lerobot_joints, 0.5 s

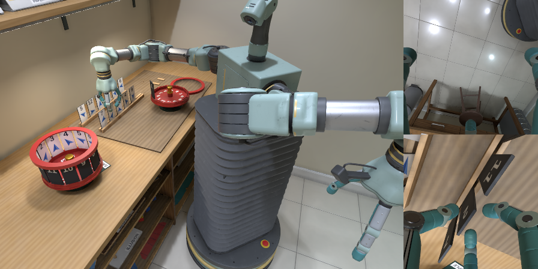R joints 75 60 -68 88 -140 123 29, 506 -424 106, 0 0 -100, -71 71 0, 37, tips 0 -26 147, 23 13 146, -23 13 146. L joints 116 22 59 103 -72 -129 2, 164 587 339, 0 0 -100, 0 -100 0, 142, tips 0 82 147, 71 -41 147, -71 -41 147. Torso joints 320. Base. Camera 587 713 759, -36 -71 -61, -90 43 3
{"right_j1.pos": 75.5, "right_j2.pos": 60.1, "right_j3.pos": -67.8, "right_j4.pos": 88.5, "right_j5.pos": -140.2, "right_j6.pos": 122.9, "right_j7.pos": 28.6, "right_grip.pos": 26, "right_thumb_x.pos": 0.0, "right_thumb_y.pos": -26.1, "right_thumb_z.pos": 146.7, "right_index_x.pos": 22.7, "right_index_y.pos": 13.0, "right_index_z.pos": 146.1, "right_middle_x.pos": -23.3, "right_middle_y.pos": 13.1, "right_middle_z.pos": 146.4, "left_j1.pos": 115.7, "left_j2.pos": 22.3, "left_j3.pos": 59.3, "left_j4.pos": 102.7, "left_j5.pos": -71.7, "left_j6.pos": -129.3, "left_j7.pos": 1.8, "left_grip.pos": 100, "left_thumb_x.pos": 0.0, "left_thumb_y.pos": 82.0, "left_thumb_z.pos": 146.6, "left_index_x.pos": 71.1, "left_index_y.pos": -41.0, "left_index_z.pos": 146.5, "left_middle_x.pos": -71.1, "left_middle_y.pos": -41.0, "left_middle_z.pos": 146.5, "t1.pos": 320.0, "forward.pos": 0.0, "left.pos": 0.0, "turn_left.pos": 0.0}

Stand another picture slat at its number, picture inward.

{"right_j1.pos": 75.4, "right_j2.pos": 60.0, "right_j3.pos": -67.8, "right_j4.pos": 88.1, "right_j5.pos": -140.4, "right_j6.pos": 122.4, "right_j7.pos": 28.5, "right_grip.pos": 15, "right_thumb_x.pos": 0.0, "right_thumb_y.pos": -16.9, "right_thumb_z.pos": 146.4, "right_index_x.pos": 16.9, "right_index_y.pos": 9.2, "right_index_z.pos": 146.1, "right_middle_x.pos": -15.5, "right_middle_y.pos": 9.2, "right_middle_z.pos": 146.4, "left_j1.pos": 115.7, "left_j2.pos": 22.3, "left_j3.pos": 59.3, "left_j4.pos": 102.7, "left_j5.pos": -71.7, "left_j6.pos": -129.3, "left_j7.pos": 1.8, "left_grip.pos": 100, "left_thumb_x.pos": 0.0, "left_thumb_y.pos": 82.0, "left_thumb_z.pos": 146.6, "left_index_x.pos": 71.1, "left_index_y.pos": -41.0, "left_index_z.pos": 146.5, "left_middle_x.pos": -71.1, "left_middle_y.pos": -41.0, "left_middle_z.pos": 146.5, "t1.pos": 320.0, "forward.pos": 0.2, "left.pos": 0.0, "turn_left.pos": 0.0}
